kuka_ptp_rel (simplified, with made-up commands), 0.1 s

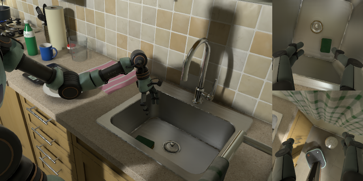R joints 14 109 134 -87 70 -25, 434 -363 1174, 43 -4 -90, -31 -94 -11, 126, tips 0 -75 146, 12 74 147, -12 74 147. L joints 39 17 75 -154 100 -123, 650 322 950, 27 -17 -95, -53 -85 0, 76, tips 0 47 145, 12 -46 147, -12 -46 147. Torso joints 732. Camera 487 -561 1593, 9 84 -53, 100 -8 3

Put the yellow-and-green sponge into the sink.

END
